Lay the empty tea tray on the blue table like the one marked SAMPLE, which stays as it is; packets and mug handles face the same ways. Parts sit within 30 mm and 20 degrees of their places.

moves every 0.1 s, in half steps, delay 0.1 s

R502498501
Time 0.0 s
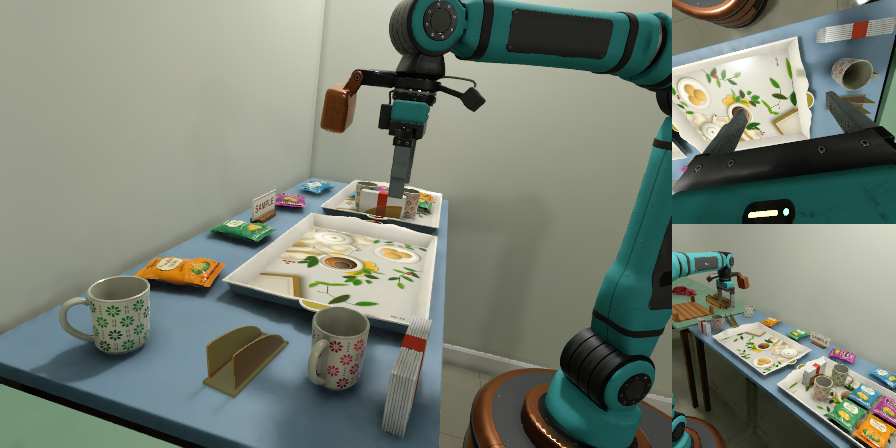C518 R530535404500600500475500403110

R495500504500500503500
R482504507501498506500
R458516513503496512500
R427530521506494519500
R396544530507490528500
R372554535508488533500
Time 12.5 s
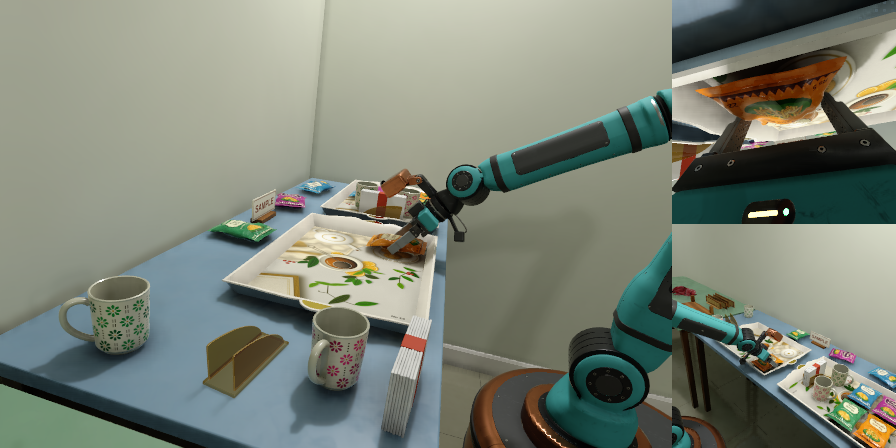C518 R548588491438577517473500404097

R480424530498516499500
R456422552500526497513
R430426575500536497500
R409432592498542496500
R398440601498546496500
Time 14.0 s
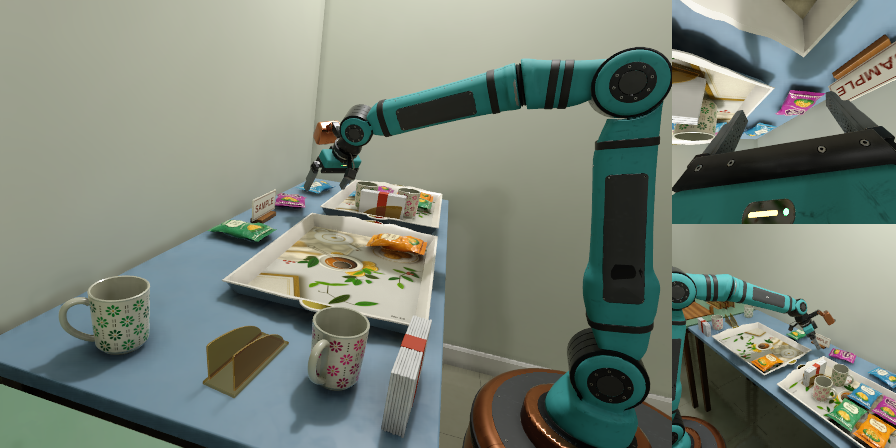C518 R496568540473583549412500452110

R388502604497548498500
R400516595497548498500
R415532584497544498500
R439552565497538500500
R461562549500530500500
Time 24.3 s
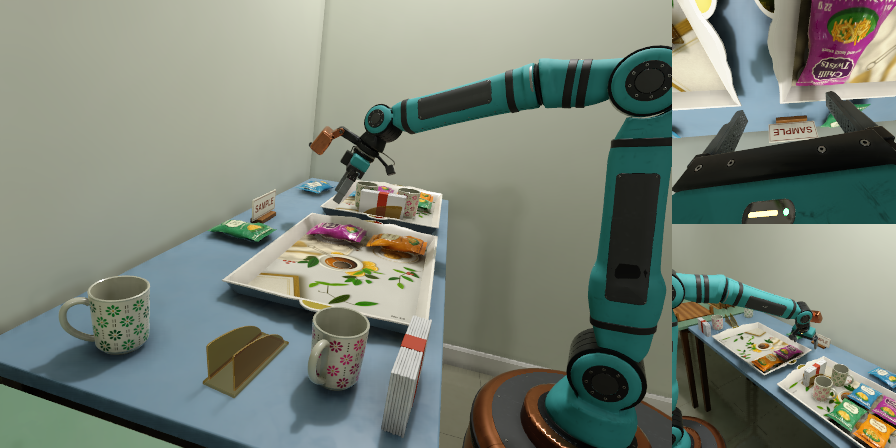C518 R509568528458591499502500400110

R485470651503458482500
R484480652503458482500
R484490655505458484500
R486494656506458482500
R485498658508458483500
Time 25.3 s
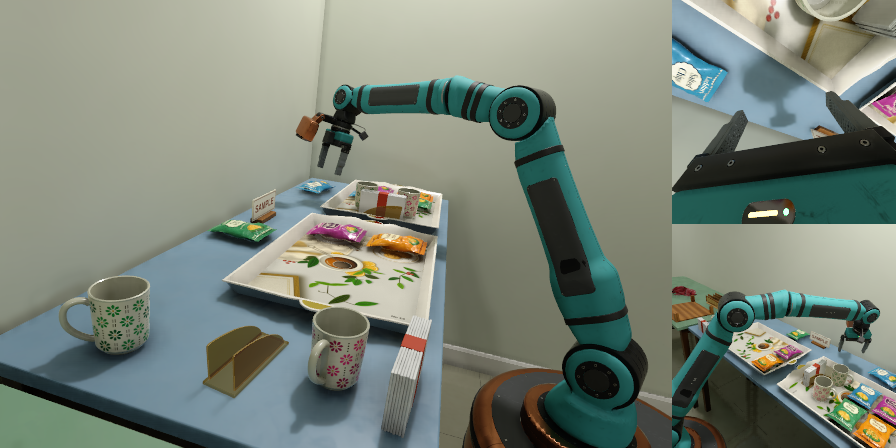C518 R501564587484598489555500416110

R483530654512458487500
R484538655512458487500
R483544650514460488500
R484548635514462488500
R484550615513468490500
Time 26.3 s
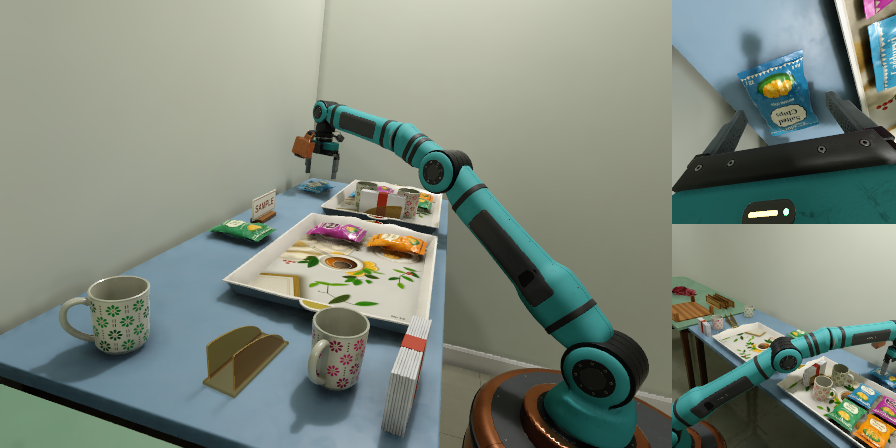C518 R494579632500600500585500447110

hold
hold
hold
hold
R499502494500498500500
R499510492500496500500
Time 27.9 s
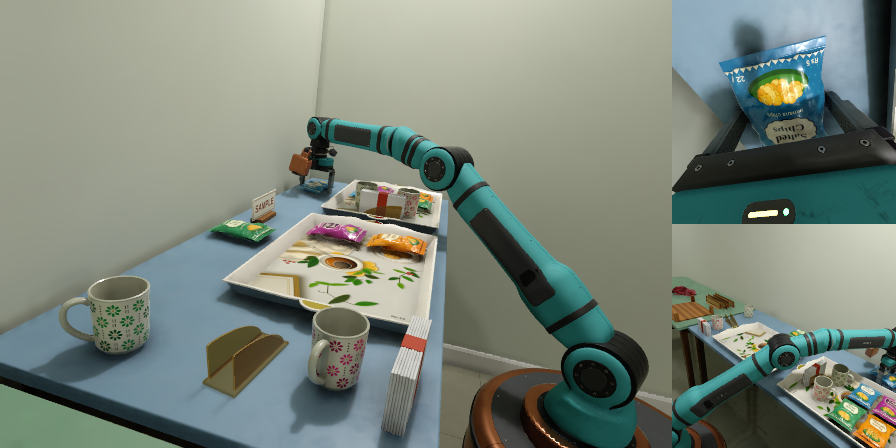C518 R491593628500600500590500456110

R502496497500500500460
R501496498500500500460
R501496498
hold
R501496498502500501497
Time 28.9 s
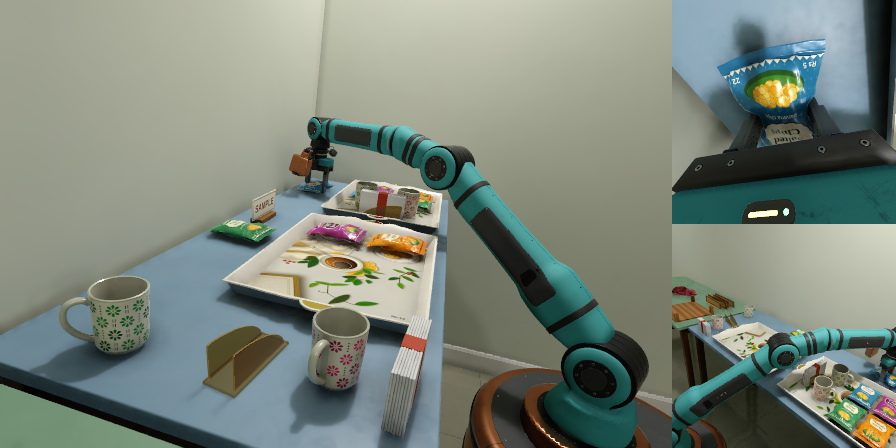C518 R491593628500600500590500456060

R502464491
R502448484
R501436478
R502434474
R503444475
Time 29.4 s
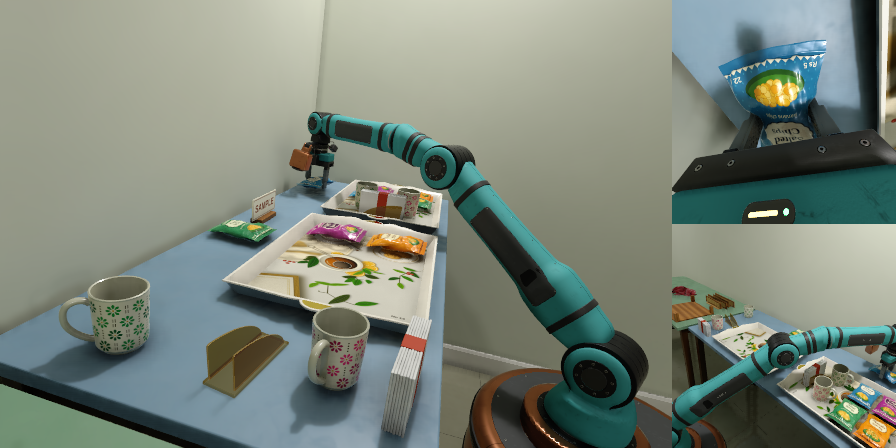C518 R492586626500600500590500456060

R502454477
R503470482
hold
R502492494
hold
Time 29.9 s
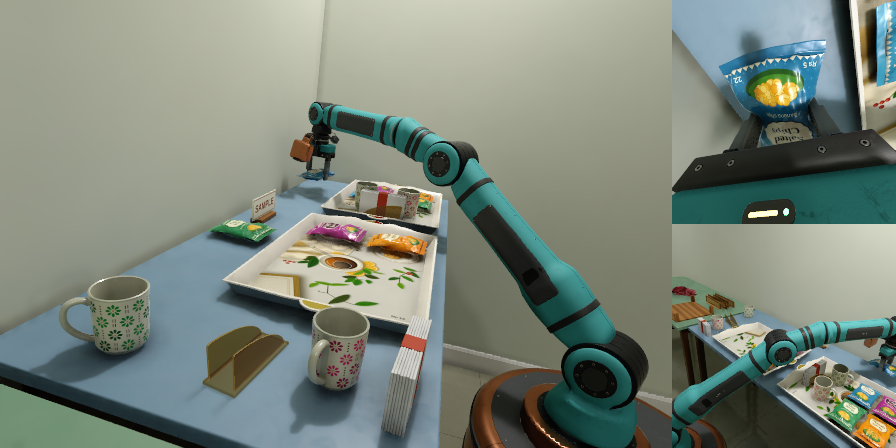C518 R492579623500600500590500456060

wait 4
R501492488500502500500
R503486475500506500500
R504476451500512500500
R505468426502520501500
R508456396502528501500
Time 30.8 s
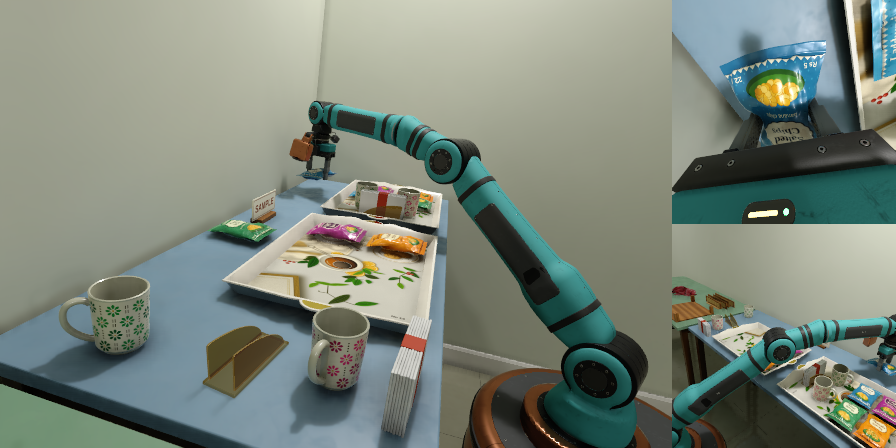C518 R492578621500600500589500454060

R510450373502534501500
R512444357500538500500
R511444348500540500500
R512446347499540502500
R511452344499540502500
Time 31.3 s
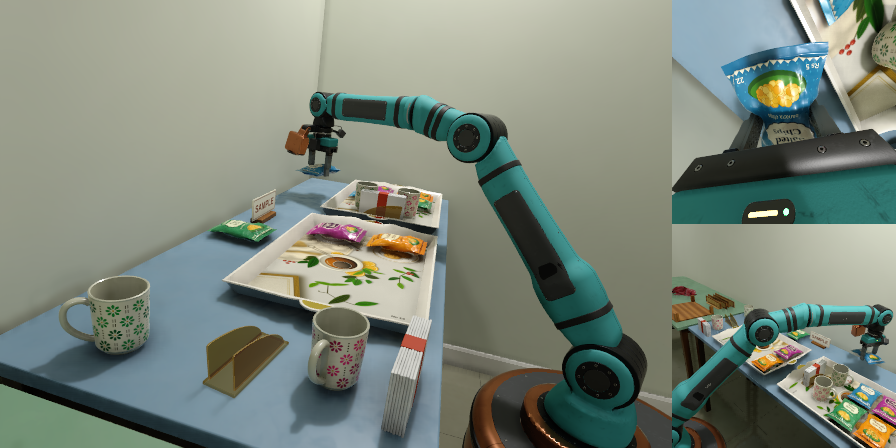C518 R494570599500600501577500436060

R513460342499540502500
R511470338500542500500
R511480338500542500500
R510488336500542500500
R512492337499540502500
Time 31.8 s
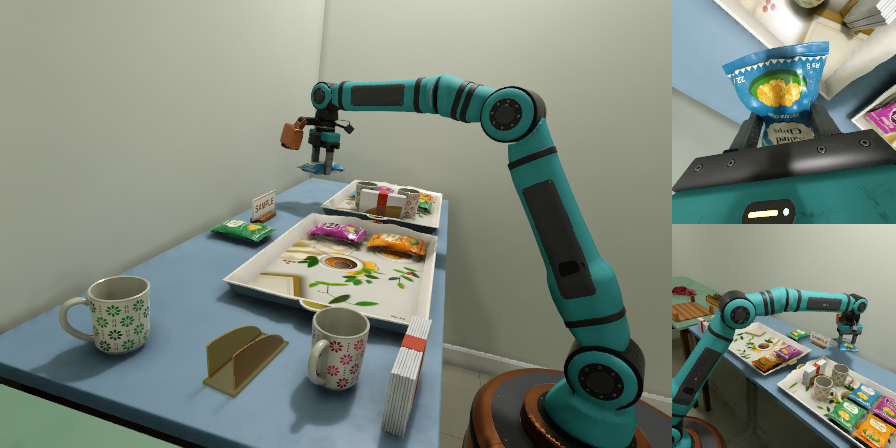C518 R496563566500600501555501416060

R512494337499540502500
R512496337499540502500
R513498335498542499500
R512502337498542499500
R512508337498542499500
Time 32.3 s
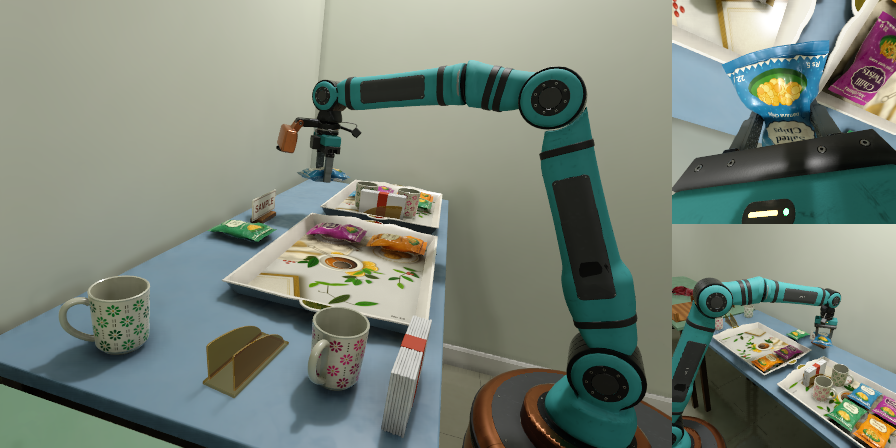C518 R499563536500600501530501405060

R511518338499542502500
R511528341499540502500
R511540344499540502500
R510548346500540500500
R511552348500542500500
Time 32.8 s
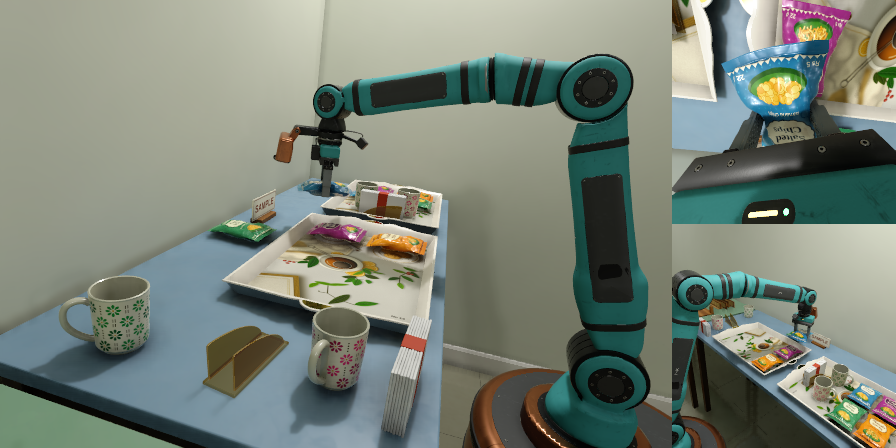C518 R501568506500600500504500400060

R509556350500540500500
R510558363499538502500
R509562380499532502500
R508566409499524502500
R506566435498518499500
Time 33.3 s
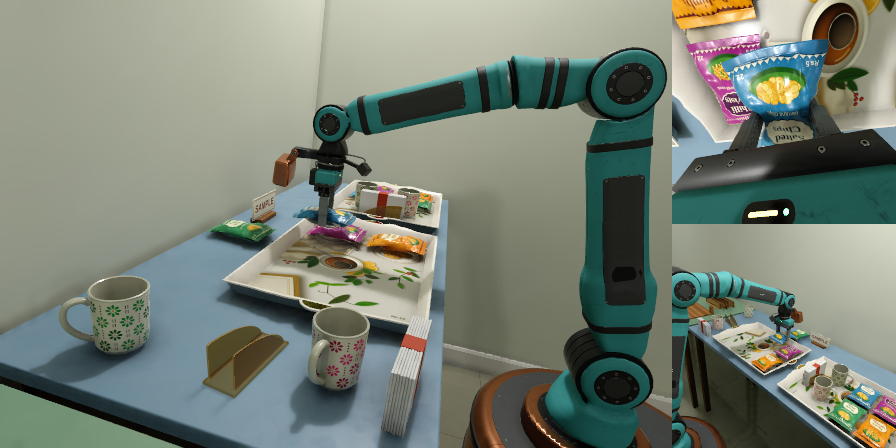C518 R503579480500600501479501402060

R504560461
R503554480
R502538491
R502526497499500502537
R503514500
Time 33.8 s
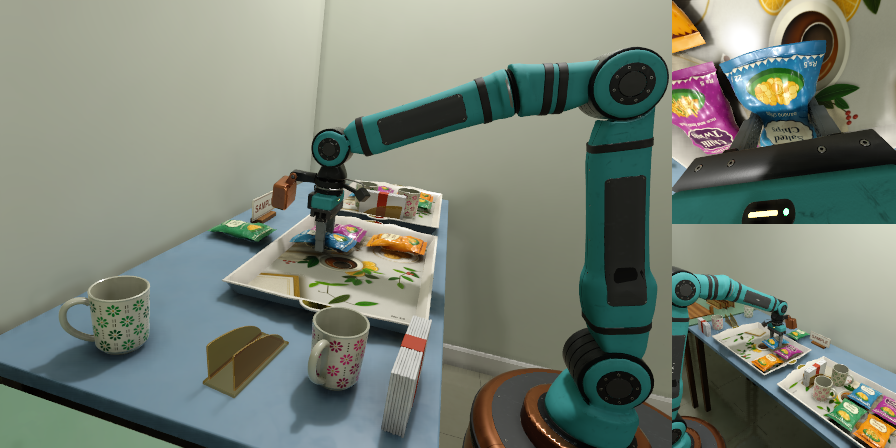C518 R504589474501600500473500404060

hold
hold
hold
hold
hold
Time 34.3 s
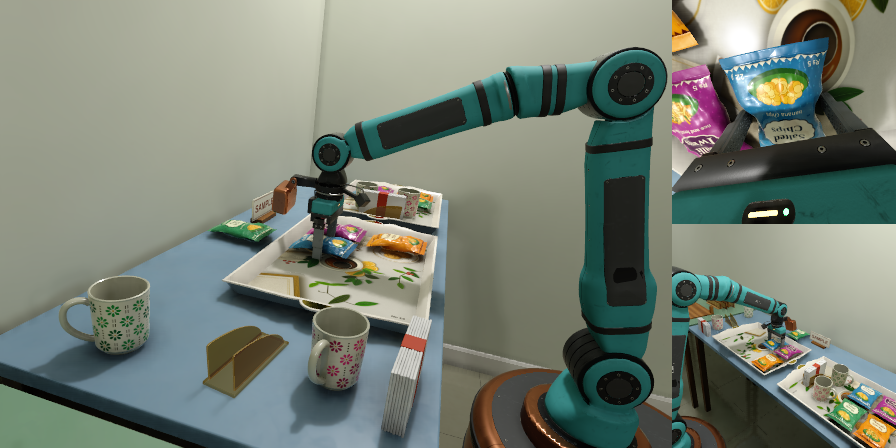C518 R504591474500600500473500404097

hold
R502498501
hold
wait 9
R501488498
R500478500502500501500
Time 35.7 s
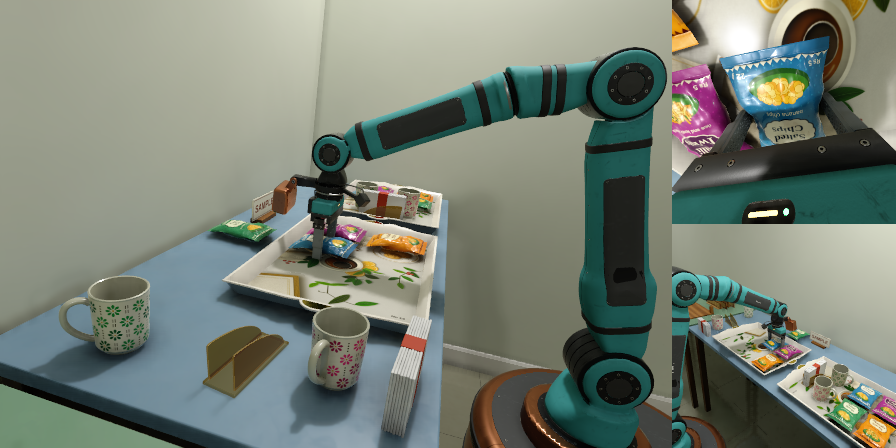C518 R504592474500600500473500404097

R493460502503500502500
R481446506504500508500
R455436514507502518500
R429436522510502530500
R393444533514504545500
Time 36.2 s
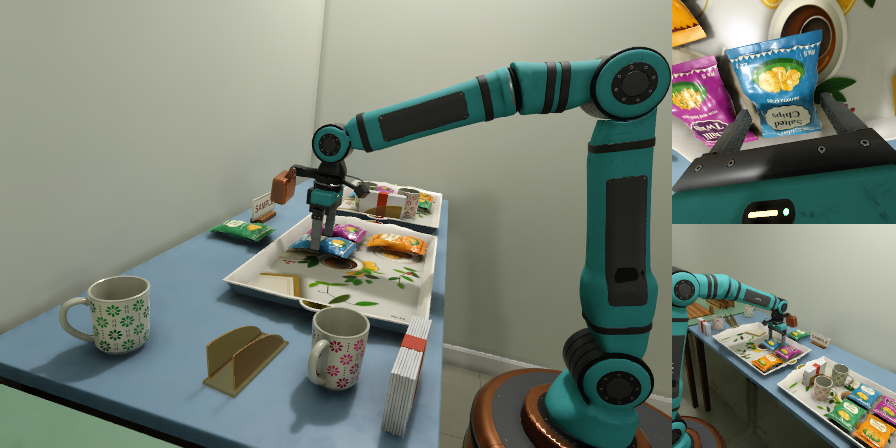C518 R500584475495600502473501404097

R369458542517504555513
R354472546519504559500
R355484547519504559500
R373496540517502550500
R396504532513502540500
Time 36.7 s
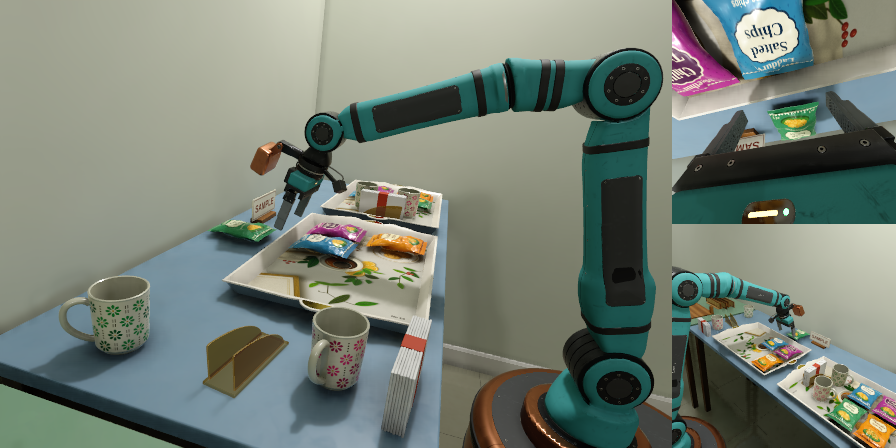C518 R476578482463592512470500405110

R429508522508502526500
R455512514
R478510509
R492504504502500504500
hold
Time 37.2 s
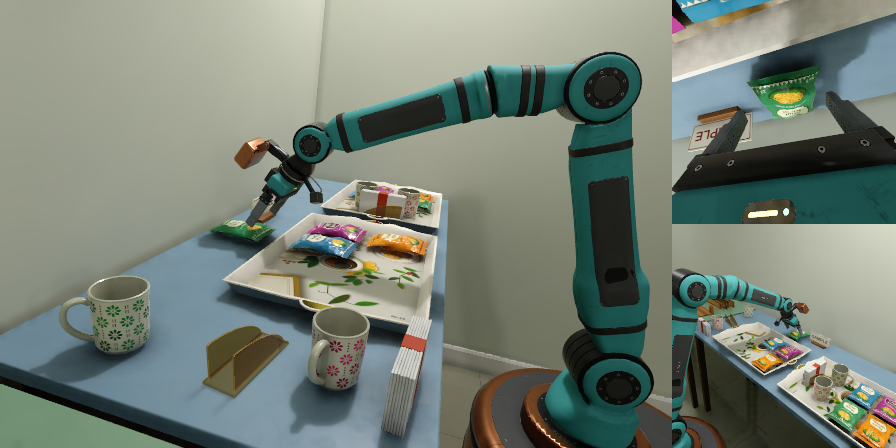C518 R464579485451585516469500405110

hold
hold
R496504499
R487512500
R476528502
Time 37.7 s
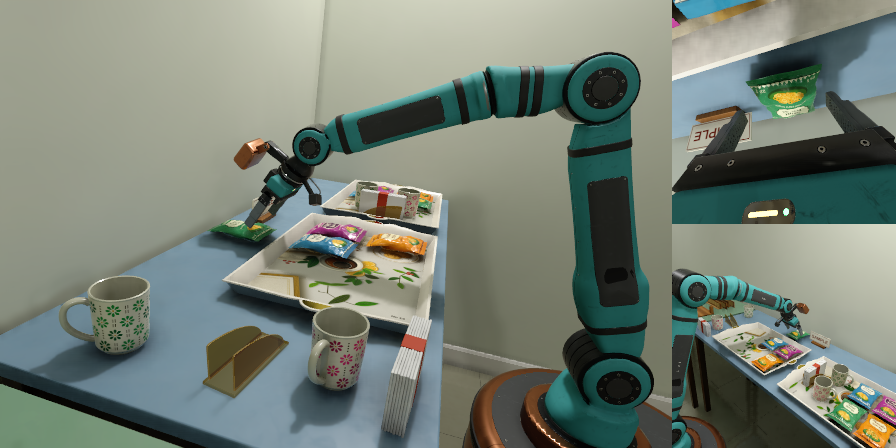C518 R463580486450585517469501405110

R465542504499502502500
R458550506
R460552507
R467544508
R477530508
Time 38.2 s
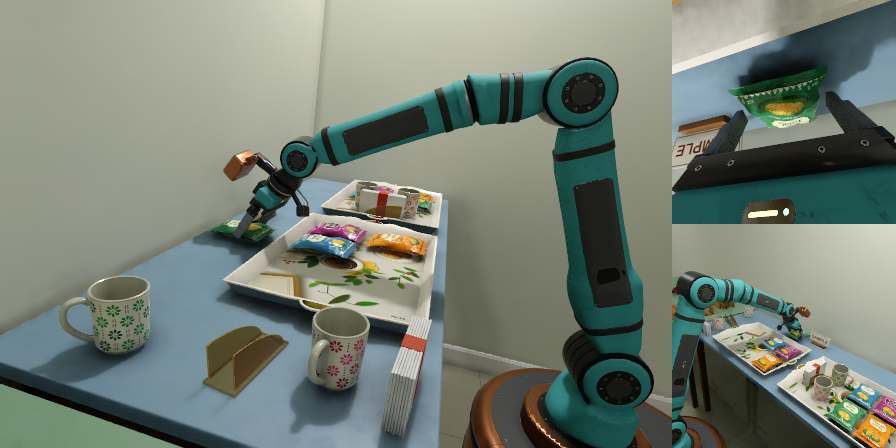C518 R456588486450585517468500405110

R486516505
hold
hold
R501498498500500500460
R501498498500500500460
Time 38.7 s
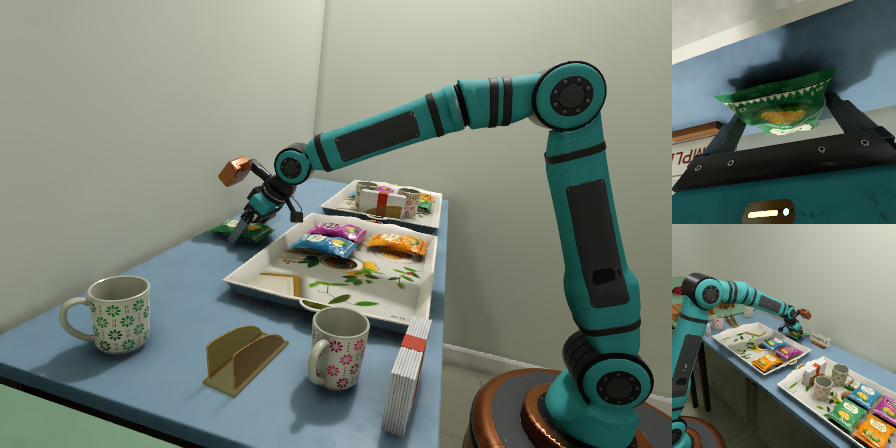C518 R454592487449585517468500405109

R503498500500500500460
R503498500500500500490
R503498500500500500490
R501498498500500500490
R500498500500500500490
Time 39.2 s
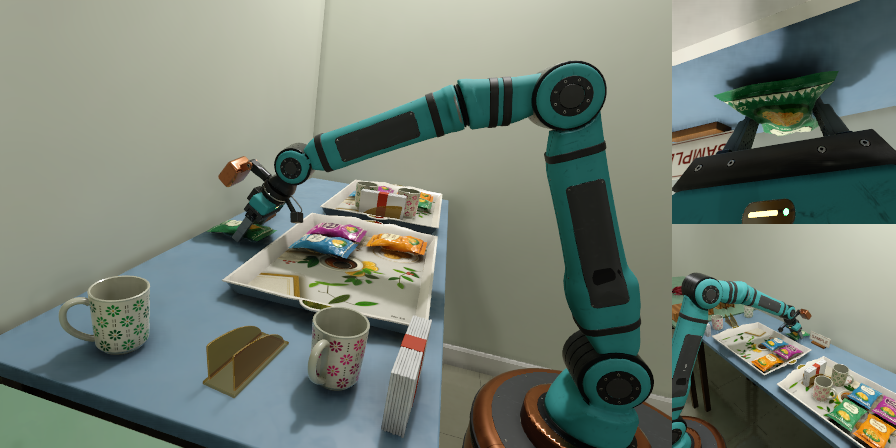C518 R454592487450585517468500405062

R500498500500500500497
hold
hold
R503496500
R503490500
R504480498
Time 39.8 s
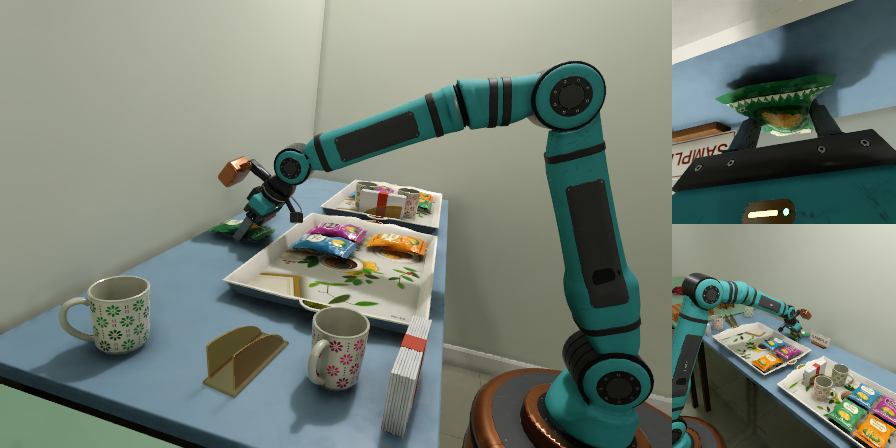C518 R454592487450585517468500405061

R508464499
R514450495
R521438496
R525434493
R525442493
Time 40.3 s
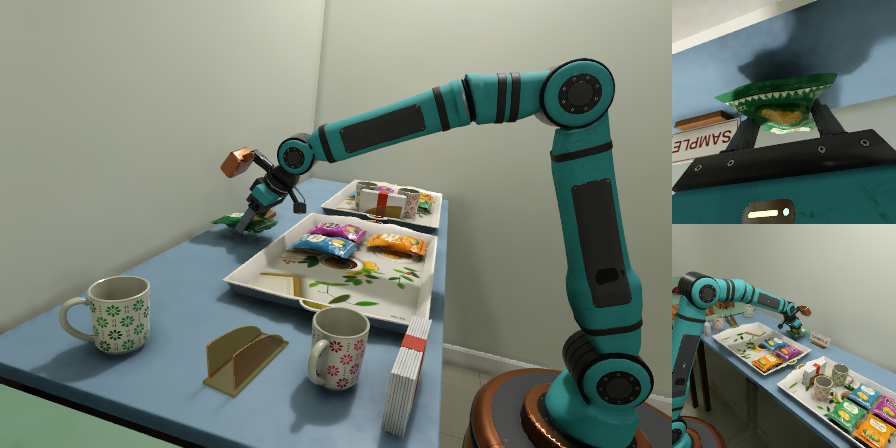C518 R456583486450585517468500405068

R520454493
R514472495
hold
hold
R503496500
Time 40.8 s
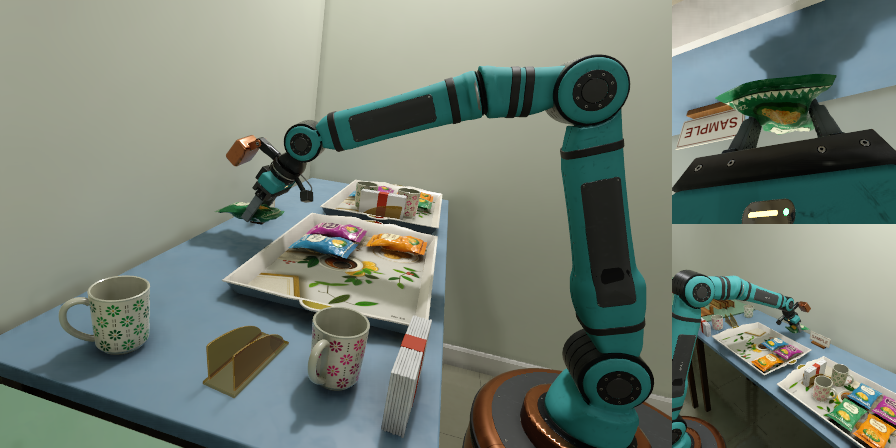C518 R459578486450585517468500405061

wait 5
R510490497
R519484494
R540472490
R560466483500498500500
R589462474
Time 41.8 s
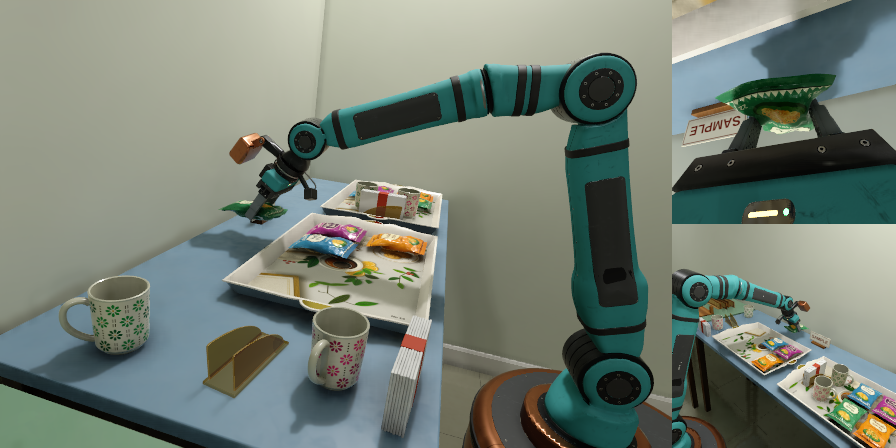C518 R462576485450585517468500405061

R612464466
R633470462500498500500
R645478459
R652488456500498500500
R656494454
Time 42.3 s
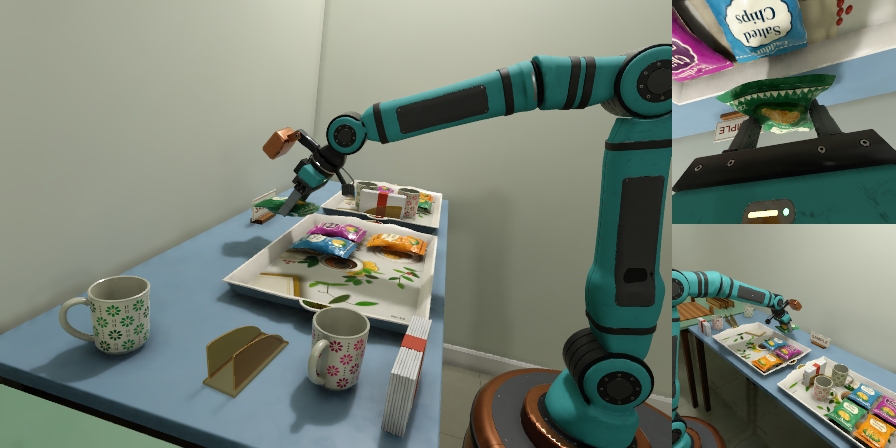C518 R484571479449585516470500405061

R656500454501496498500
R656502454
R656510454
R655516456498498499500
R652526456498498499500
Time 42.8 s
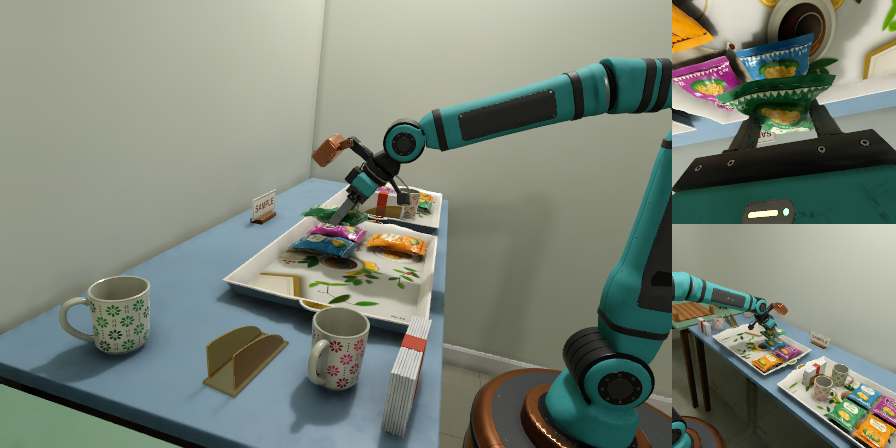C518 R516571470449584516472500404061

R647534457
R631544461500498500500
R612554466
R586560474500498500500
R560562483
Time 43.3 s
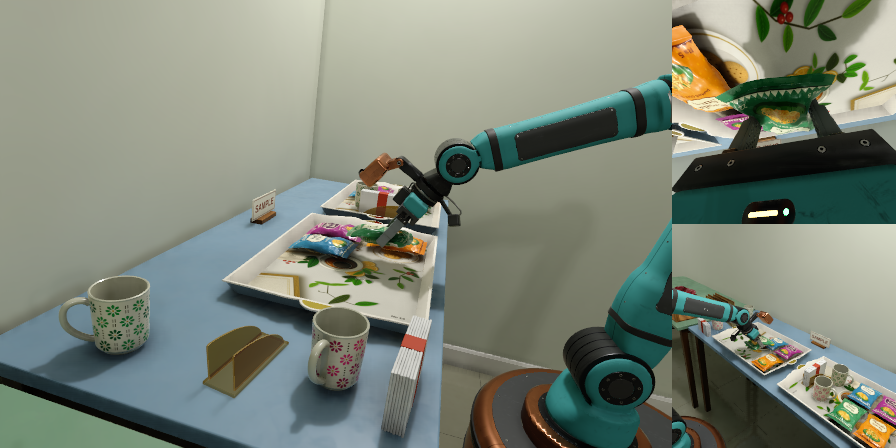C518 R540580464448584515473500404061

R537558490
R519550494
R510536497
R504524498501500498536
R503512500
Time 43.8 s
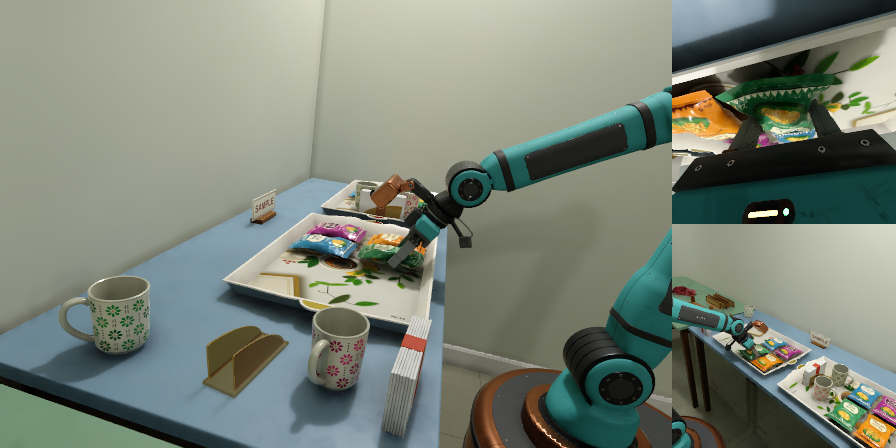C518 R544589463449584514473500404061

R500506500500500500500
hold
hold
hold
hold
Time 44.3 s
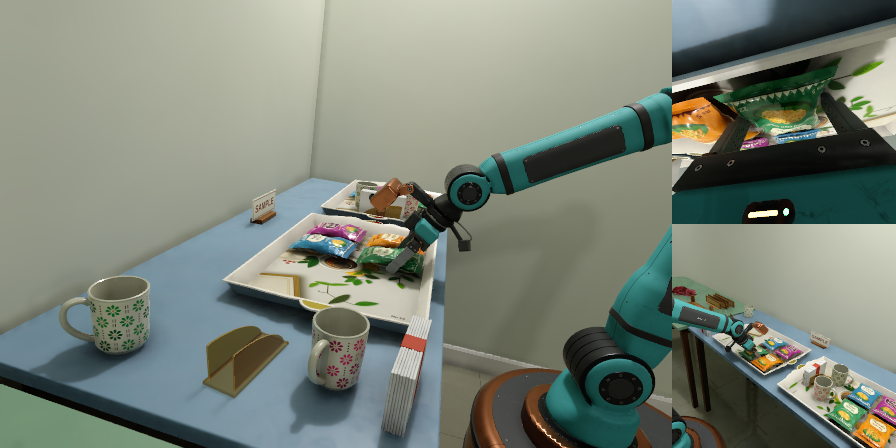C518 R544590463449585515473500404097

hold
hold
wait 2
R504488498
R508478496
R506460489498496499500
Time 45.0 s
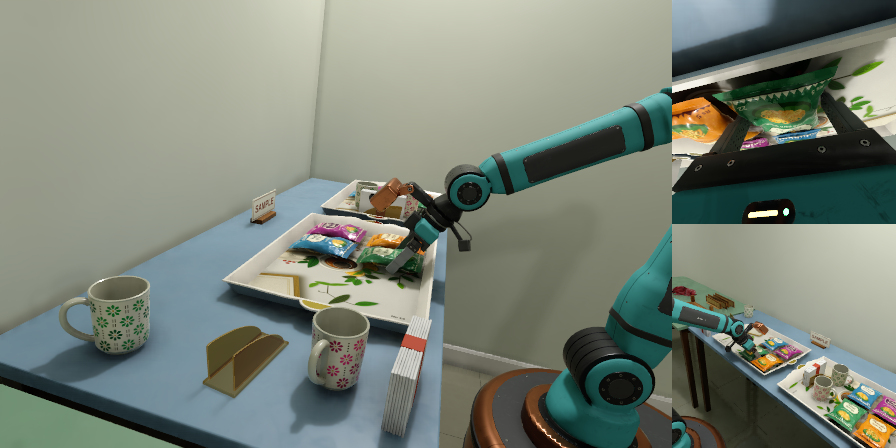C518 R544590463449585515473500404097

R501448478498492496500
R487442458498482493500
R471444436498472489500
R450454410498460486500
R430466390497452480482
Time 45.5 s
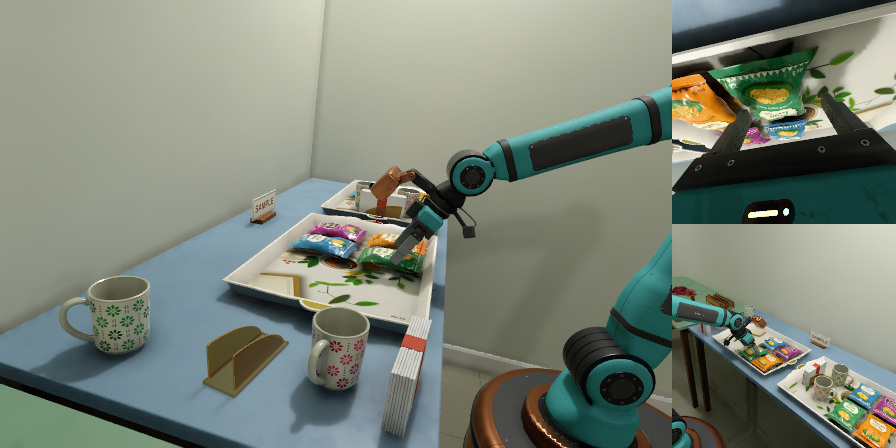C518 R542581456451587509482500402097

R416476378498444479500
R409482370498440476500
R407486366500438477500
R407486366502438477500
R407486366504438478500
